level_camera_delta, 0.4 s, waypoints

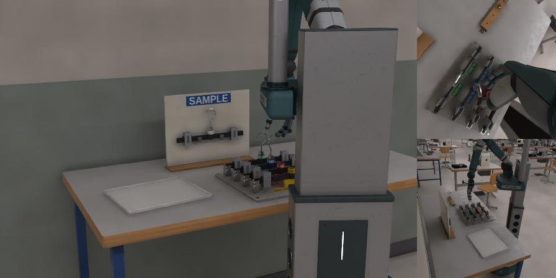R 236 406 1852, -58 80 -18, 76 60 23, 35, tips 15 22 124, 21 72 126, 4 72 125. Base. Camera 593, 0 23 97, 100 1 0

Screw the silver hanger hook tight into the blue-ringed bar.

R493496504500395500499t500500500i500500500m500500500 B500500500
